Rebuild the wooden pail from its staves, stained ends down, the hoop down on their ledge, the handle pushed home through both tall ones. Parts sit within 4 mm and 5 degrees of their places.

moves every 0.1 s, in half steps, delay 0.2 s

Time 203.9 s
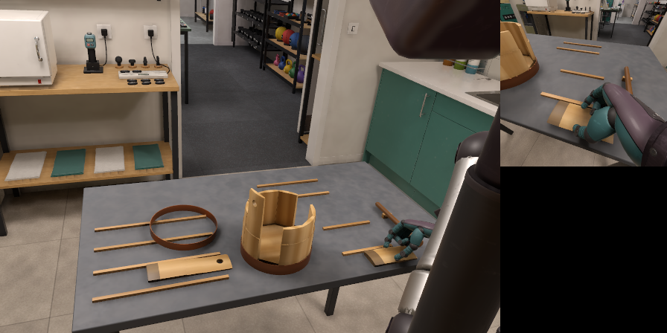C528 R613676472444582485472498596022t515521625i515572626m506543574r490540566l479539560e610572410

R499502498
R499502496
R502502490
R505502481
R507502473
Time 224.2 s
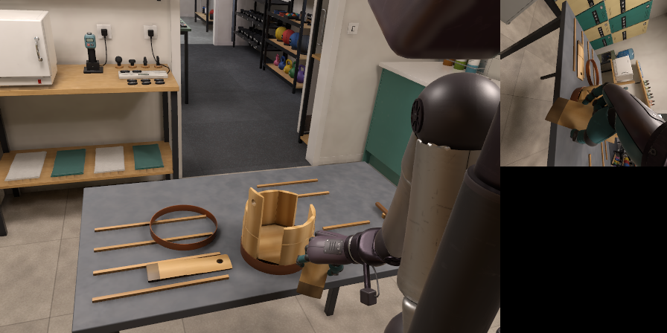C528 R546658432506583555403492524036t516512625i516581626m506545562r490543556l478542551e563537362

R406506536536510480500
R403510541538512481500
R414520538533510484500
R438528534526508488500
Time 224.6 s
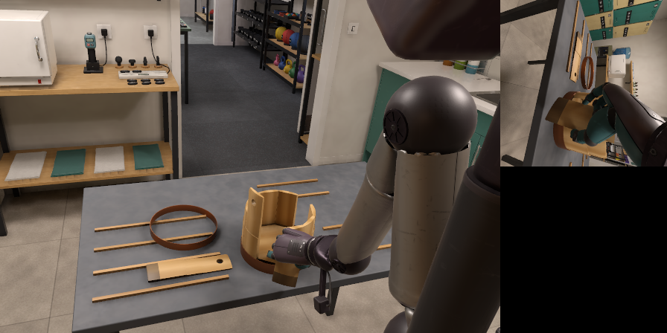C528 R530659438518570569404497528036t516512625i516581626m506545562r490543556l478542551e547541363

R467526525517504492500
R486518515
R497508505504500499500
hold
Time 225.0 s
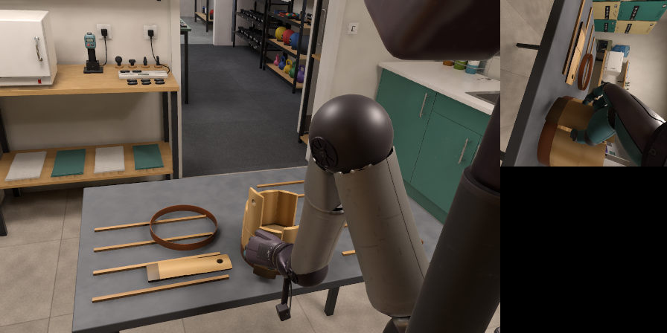C528 R521662444526558577405500532036t516512625i516581626m506545562r490543556l478542551e531548365

hold
hold
hold
hold
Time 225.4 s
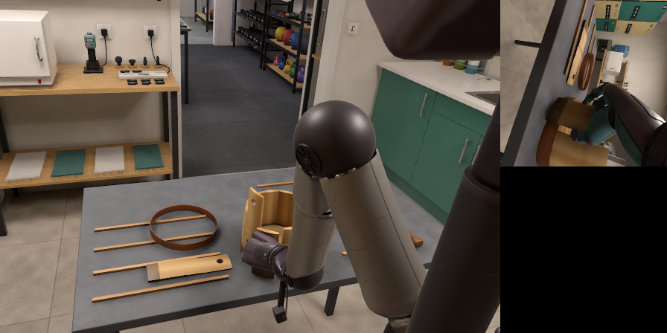C528 R520663444526557578405500532036t516512625i516581626m506545562r490543556l478542551e530549365

R504498501
R506498501
hold
R504498499
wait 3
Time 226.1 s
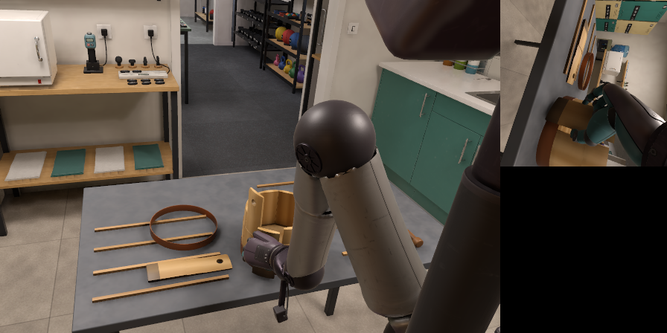C528 R521663445526557578405500532036t516512625i516581626m506545562r490543556l478542551e530549366

R504498501
R505500503502498500500
R507502504
R509504506502498500500
R507506504
R505508503
